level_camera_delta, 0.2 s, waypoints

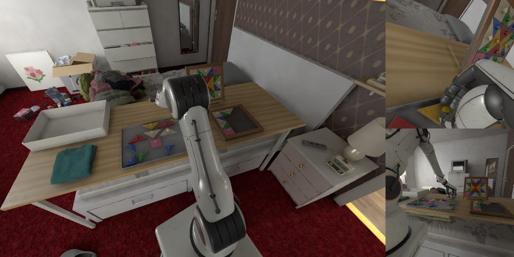R -102 691 779, 2 100 4, 43 -4 90, 13, tips 21 49 176, 34 83 178, 9 84 178, -14 57 93, -30 55 84. Base. Camera 728, 0 72 69, 100 0 0

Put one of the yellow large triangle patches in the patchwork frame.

R500501500500500500493t500502500i500495500m500495500r500500500l500500500 B500500500
